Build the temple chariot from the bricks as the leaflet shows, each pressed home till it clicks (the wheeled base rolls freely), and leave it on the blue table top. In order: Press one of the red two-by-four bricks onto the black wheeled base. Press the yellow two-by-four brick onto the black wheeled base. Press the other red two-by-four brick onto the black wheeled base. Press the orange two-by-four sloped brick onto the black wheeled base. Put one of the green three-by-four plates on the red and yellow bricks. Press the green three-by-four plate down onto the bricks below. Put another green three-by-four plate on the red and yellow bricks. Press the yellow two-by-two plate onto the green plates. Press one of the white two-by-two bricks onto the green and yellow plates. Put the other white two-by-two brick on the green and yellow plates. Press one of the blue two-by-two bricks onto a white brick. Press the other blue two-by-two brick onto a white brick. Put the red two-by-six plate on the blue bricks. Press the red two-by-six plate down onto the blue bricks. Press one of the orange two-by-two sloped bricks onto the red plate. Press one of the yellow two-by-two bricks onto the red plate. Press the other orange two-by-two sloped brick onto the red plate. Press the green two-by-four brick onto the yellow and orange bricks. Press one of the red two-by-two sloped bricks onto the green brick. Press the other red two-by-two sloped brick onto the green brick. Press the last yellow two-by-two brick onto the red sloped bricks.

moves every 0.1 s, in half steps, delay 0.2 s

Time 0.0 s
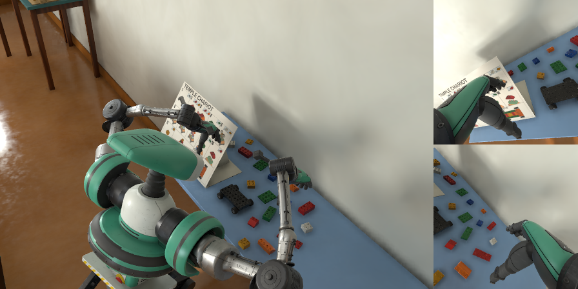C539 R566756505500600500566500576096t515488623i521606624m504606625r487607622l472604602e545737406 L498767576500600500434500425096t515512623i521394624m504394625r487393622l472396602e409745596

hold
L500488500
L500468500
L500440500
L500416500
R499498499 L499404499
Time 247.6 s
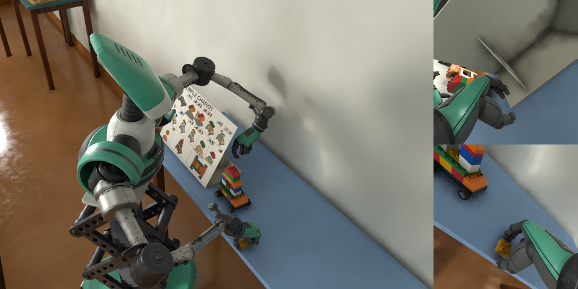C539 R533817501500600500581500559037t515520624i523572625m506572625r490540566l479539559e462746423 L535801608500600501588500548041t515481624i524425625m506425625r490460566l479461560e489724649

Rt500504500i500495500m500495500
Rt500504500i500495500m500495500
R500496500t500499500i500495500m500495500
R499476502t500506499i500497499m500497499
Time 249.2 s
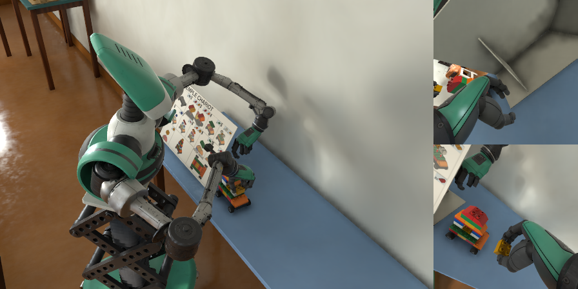C539 R526776540499600500584501555026t515524624i523565625m506565626r490541558l479540553e486735443 L535801608500600501588500548041t515481624i524425625m506425625r490460566l479461560e489725649

R480472601501504498500
R486502568
R493522534501502498500m499485493r499501499l500501499
R498524510
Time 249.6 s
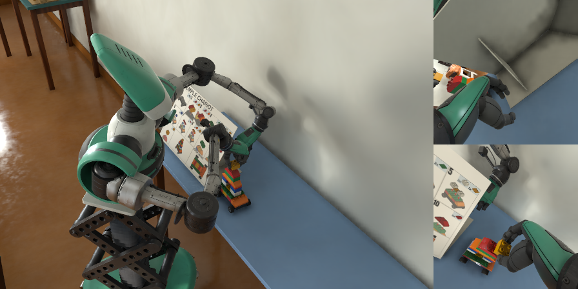C539 R522771560500600500585500553026t515524624i523565625m506565626r490542557l478541552e495733462 L535801608500600501588500548041t515481624i524425625m506425625r490460566l479461560e489725649

hold
hold
hold
hold
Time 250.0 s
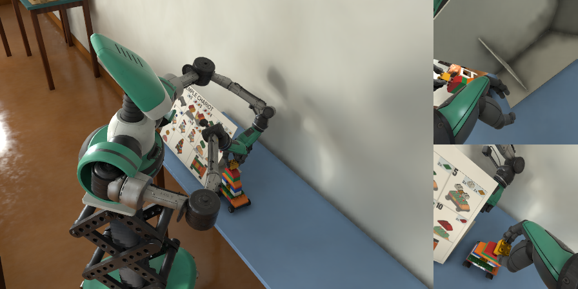C539 R522774561500600500585500552026t515524624i523565625m506565625r490542556l478542551e495734463 L535801608500600501588500548041t515481624i524425625m506425625r490460566l479461560e489725649

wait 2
R501504498500498500500
R501508498500494500500
R501510498
R501506498500496500500
R503504499
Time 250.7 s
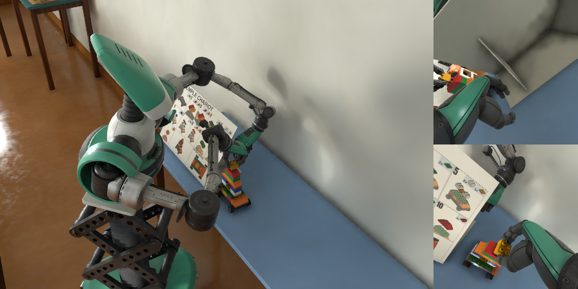C539 R522775561500600500584500554026t515524624i523565625m506565625r490542556l478542551e495735462 L535801608500600501588500548041t515481624i524425625m506425625r490460566l479461560e489725649

R502504501
R500506500
hold
R496502498
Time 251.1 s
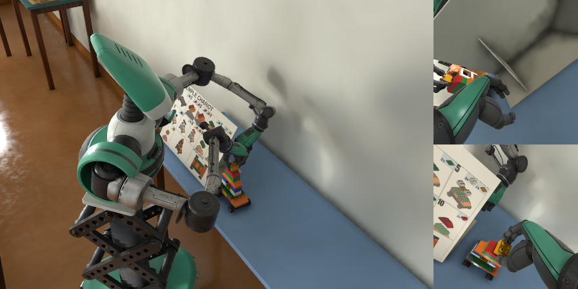C539 R522776561500600500584500555026t515524624i523565625m506565625r490542556l478542551e495735462 L535801608500600501588500548041t515481624i524425625m506425625r490460566l479461560e489725649

R495504497
hold
R500506500
R500512500
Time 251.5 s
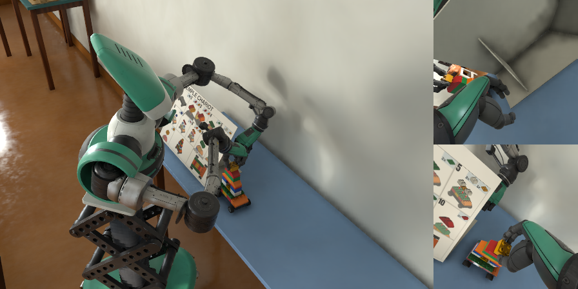C539 R522776561500600500584500555026t515524624i523565625m506565625r490542556l478542551e495736462 L535801608500600501588500548041t515481624i524425625m506425625r490460566l479461560e489725649

R500518500
R500522500
R500522500499500502500
R501522498
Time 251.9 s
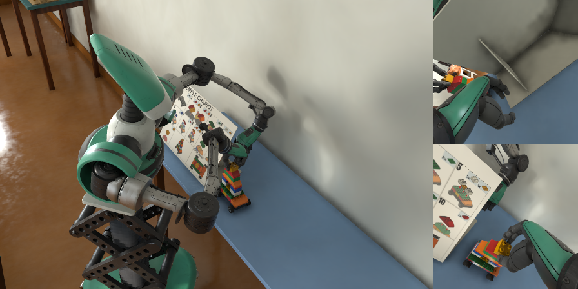C539 R522778561500600500583499555025t515524624i523565625m506564625r490542556l478542551e494736462 L535801608500600501588500548041t515481624i524425625m506425625r490460566l479461560e489725649

R501520498
R501512498
R501506498
R501504498
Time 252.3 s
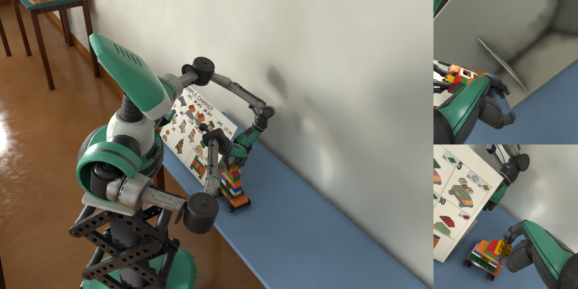C539 R522778561500600501583500555025t515524624i523565625m506564625r490542556l478542551e495737462 L535801608500600501588500548041t515481624i524425625m506425625r490460566l479461560e489725649

hold
hold
hold
Rt503528491m500487495
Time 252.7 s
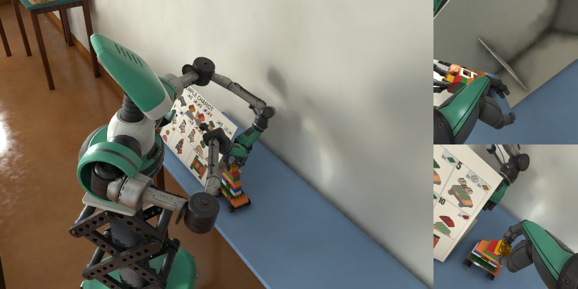C539 R522777561500600500583500555025t515524624i523565625m506564625r490542556l478542551e495736462 L535801608500600501588500548041t515481624i524425625m506425625r490460566l479461560e489725649

R501504498t501514497i500493498m500493498
R501502498t500499500i500501500m499500500
Rm500501500
R498496499t500499500i499502500m500502500
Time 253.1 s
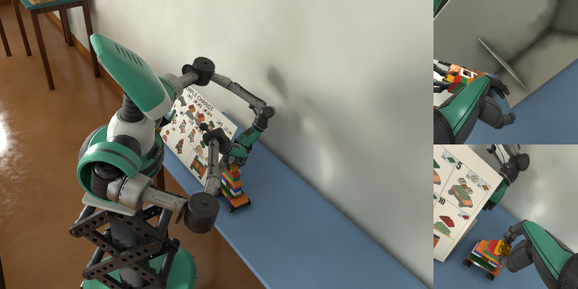C539 R522777561500600500584500555026t515523624i523565625m506565625r490542556l478542551e495736462 L535801608500600501588500548041t515481624i524425625m506425625r490460566l479461560e489725649

R498482499t500499500i500502500m500502500
R500464491t500497500i500503500m500503500e502478492
R496456461t500493500i500509500m500510500r500498503l500500502e493474464
R491458423i500509500m500510500r500498506l501498505
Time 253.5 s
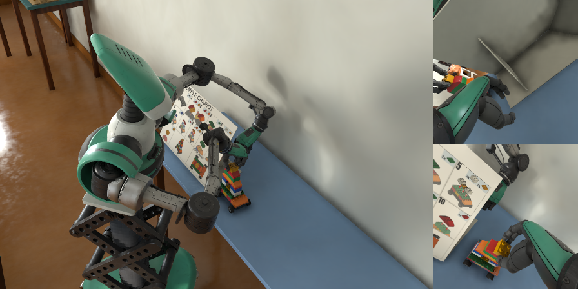C539 R522775561499600500584501555031t515521624i523568625m506567625r490542556l478542551e495735462 L535801608500600501588500548041t515481624i524425625m506425625r490460566l479461560e489725649

R489466391t500496500i501507500r500498506l501497505
R488474373t500499500m501503500r500500503l501498505
R487480366r500500502l500500503
R486484368r500500502l500500502e415488388
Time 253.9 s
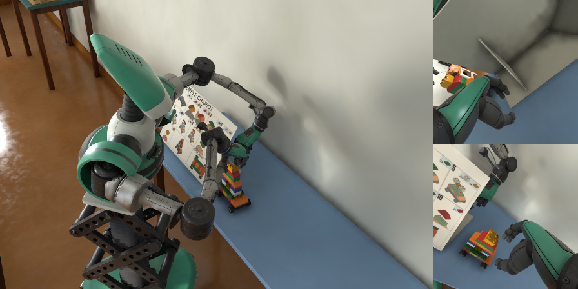C539 R520768545500600500584500555047t515515624i523577625m506578625r490540562l479540556e487732444 L535801608500600501588500548041t515481624i524425625m506425625r490460566l479461560e489725649

R487486380l500500502e411484402
R490486394r500500502
R490490421r500500502
R495494445
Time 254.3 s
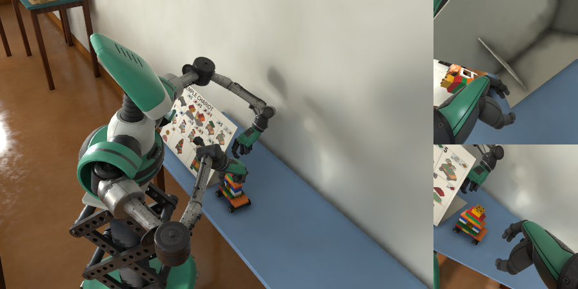C539 R518764520500600500583500555048t515515624i524578625m507578625r490540564l478539559e470730423 L535801608500600501588500548041t515481624i524425625m506425625r490460566l479461560e489725649

R497496472
hold
R500500500
hold
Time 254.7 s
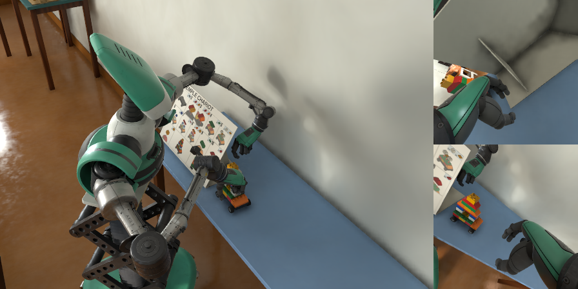C539 R516763510500600500583500555048t515515624i524578625m507578625r490540566l478539559e463729419 L535801608500600501588500548041t515481624i524425625m506425625r490460566l479461560e489725649

hold
hold
hold
hold
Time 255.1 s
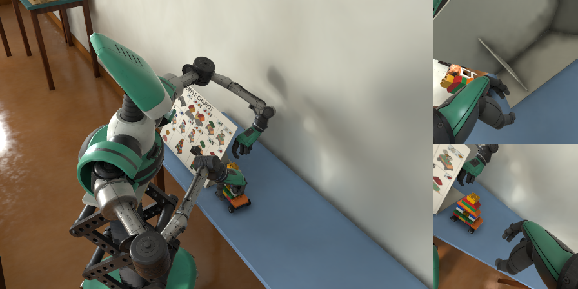C539 R517763510500600500583500555048t515515624i524578625m507578625r490540566l478539559e463729419 L535801608500600501588500548041t515481624i524425625m506425625r490460566l479461560e489725649

hold
hold
hold
hold
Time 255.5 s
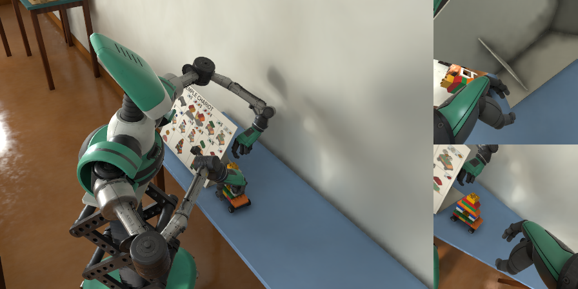C539 R517763510500600500583500555048t515515624i524578625m507578625r490540566l478539559e463729419 L535801608500600501588500548041t515481624i524425625m506425625r490460566l479461560e489725649

hold
hold
hold
hold
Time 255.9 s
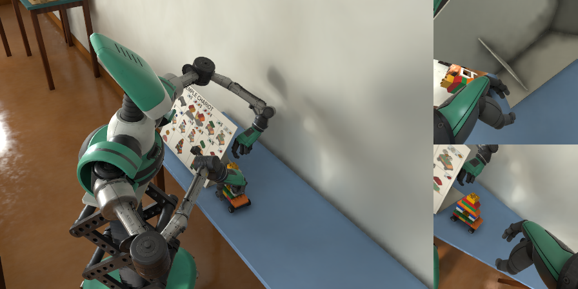C539 R517763510500600500583500555048t515515624i524578625m507578625r490540566l478539559e463729419 L535801608500600501588500548041t515481624i524425625m506425625r490460566l479461560e489725649

done
